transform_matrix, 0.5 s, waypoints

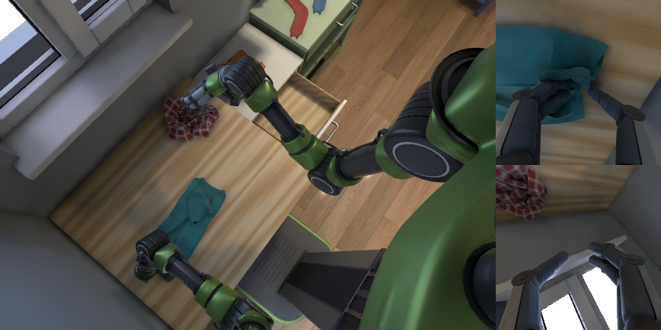R 590 -156 1123, 55 54 -64, -35 84 41, 30, tips 0 -24 146, 12 23 147, -12 23 147. L 414 305 781, 0 0 -100, -9 100 0, 28, tips 0 23 145, 12 -21 146, -12 -21 147. Base. Camera 210 106 1918, 15 -24 -96, -79 -61 3
right matrix: -0.759 -0.348 0.550 0.590 0.002 0.844 0.536 -0.156 -0.651 0.408 -0.640 1.123; gripper: 0.030; thumb: 0.000 -0.024 0.146; index: 0.012 0.023 0.147; middle: -0.012 0.023 0.147
left matrix: -0.996 -0.086 0.000 0.414 -0.086 0.996 0.001 0.305 0.000 0.001 -1.000 0.781; gripper: 0.028; thumb: 0.000 0.023 0.145; index: 0.012 -0.021 0.146; middle: -0.012 -0.021 0.147
base: 0.000 0.000 0.000

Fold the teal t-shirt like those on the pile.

right matrix: -0.760 -0.347 0.549 0.591 0.002 0.844 0.536 -0.156 -0.650 0.409 -0.641 1.123; index: 0.012 0.024 0.146
left matrix: -0.996 -0.086 0.004 0.413 -0.086 0.995 -0.060 0.305 0.001 -0.060 -0.998 0.777; gripper: 0.029; index: 0.012 -0.023 0.147; middle: -0.012 -0.023 0.146
